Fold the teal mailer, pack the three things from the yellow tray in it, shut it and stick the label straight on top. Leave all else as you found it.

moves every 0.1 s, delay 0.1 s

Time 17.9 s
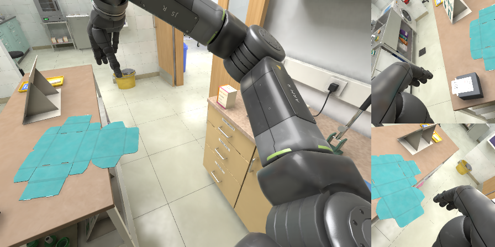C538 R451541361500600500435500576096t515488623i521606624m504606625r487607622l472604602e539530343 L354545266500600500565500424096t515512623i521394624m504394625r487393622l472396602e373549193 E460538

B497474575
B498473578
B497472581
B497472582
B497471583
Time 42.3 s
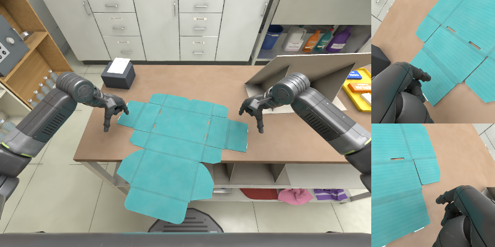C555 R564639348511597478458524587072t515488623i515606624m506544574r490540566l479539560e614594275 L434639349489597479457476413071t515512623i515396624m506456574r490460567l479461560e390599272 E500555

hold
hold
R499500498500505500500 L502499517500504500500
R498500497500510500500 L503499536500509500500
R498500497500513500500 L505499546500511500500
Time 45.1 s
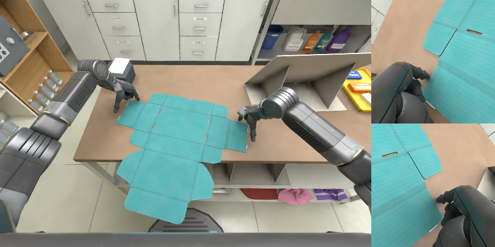C555 R562648345505597478479523595073t515488623i515608623m506544574r490540566l479539560e612599271 L435648375485597482438477425074t515512623i515391622m506456574r490460567l479461560e409595293 E500555

R502501498498496500500 L498500481499496500500i501504502
R502501498498496500500 L498500479499495500500
R502501498499495499500i502499501 L497501478499495501500i501502501
R502502498499495499500 L497501477499496501500
R502502498498495500500 L498501477499496500500
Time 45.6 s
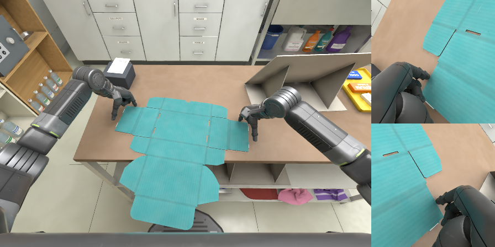C555 R562647346507597478472523593072t515488623i515606624m506544574r490540566l479539560e613598271 L434648366486597482444477420073t515512623i515392623m506456574r490460567l479461560e402599285 E500555

R502502498498494500500 L498501476498495500500i501504502
R501502498499494500500 L498501477498495500500
R500502499499495499500 L498501477499495501500i501504502
R500502498498495499500i501497501 L499501477499495501500
R500502498498495500500 L499501478499495500500i501505502
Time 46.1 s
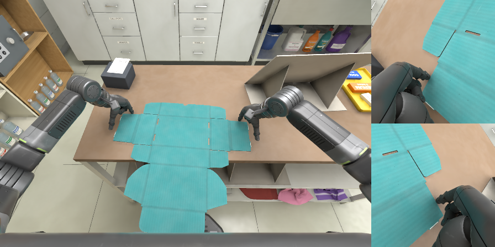C555 R563648346509597479465523591072t515488623i515606623m506544574r490540566l479539560e614597271 L434648355488597481451477416073t515512623i516394623m506456574r490460567l479461560e395601276 E500555

R500502498498495500500 L499501480498496500500
R500502498498495500500 L499501482498497500500i500502501
R499502498498496499500i502497501 L499502485499497501500
L499502490499498501500
R499501498i503497502 L500501496i500501500
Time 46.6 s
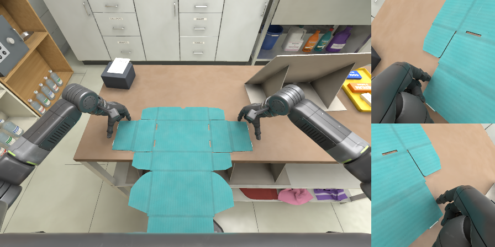C555 R564647346510597479458523588072t515488623i514606623m506544574r490540566l479539560e614597272 L434648347489597480457477413072t515512623i515395624m506456574r490460567l479461560e391602269 E500555

R500498501 L500496501
R500492504 L500491505i501501500
R499482505499499500500 L500481506i501498499
R499475504i499501500 L500475504i500494498
R500481502i498502499 L500481501
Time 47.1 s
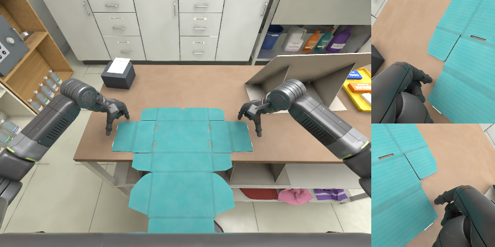C555 R564643348511597478458524587071t515488623i517603625m506544574r490540566l479539560e614596273 L434643348489597479457476413069t515512623i516401626m506456574r490460567l479461560e391601270 E500555

Ri498502499
hold
R500499499
hold
R494499493501496500500 L506499502t500498501i500502501
R483499483501489500500e503498497 L516500507499500500500t500494502i500506502m500500499r500499498l500500499
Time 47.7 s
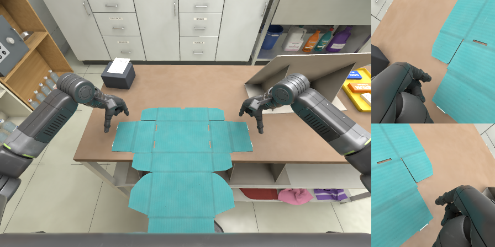C555 R563640348511597478457524587071t515488623i515604624m506544574r490540566l479539560e614594275 L434640349489597478457476413071t515512623i516397625m506456574r490460567l479461560e391600271 E500555

R475500476502483500500 L525501511t500496501i500502500m500501500r500499500l500499500
R473500474502481500500 L527501513499500501500t500494501i500506501r500500499
R472500473502481500500 L528501513499500501500t500485503i500514502m500500498r500500498l500500498
R471499474502481500500 L528500512498500501500t500497500i499500500m500500501r500501500l500501500
R471500474502481500500 L527501512t500494501i500505501m500500499r499500500
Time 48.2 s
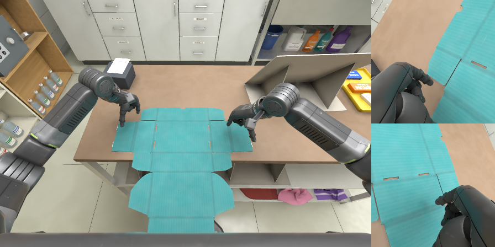C555 R551640336517598486433522571071t515488623i515604624m506544574r490540566l479539560e615595273 L447641355488596476457473414052t515500626i516410627m506457573r490460565l479461558e400602280 E500555

R471500475502481501500 L527501512499500501500t500506498i500494498m500500501r500500502
R470500475501481501500 L527501512t500501499i500499499
R470500476501481501500 L527501512499499501500m500500501
R470500475502481501500 L527502511t500498499i500502499
R470499475502482501500 L527502511499500500500t500497500
